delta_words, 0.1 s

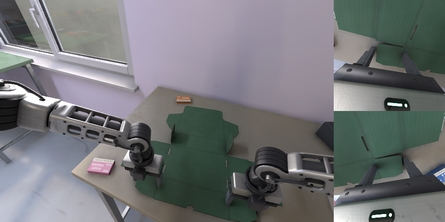R 231 512 195, 2 100 0, 97 -2 -25, 76. L -67 511 272, 3 100 -1, 97 -3 -25, 76. Base. Camera 528, 0 62 78, 100 0 0

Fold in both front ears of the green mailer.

R right 1 down 5 near 1 tipaway 0 open 1 L right 9 up 3 near 2 tipleft 1 B500500500
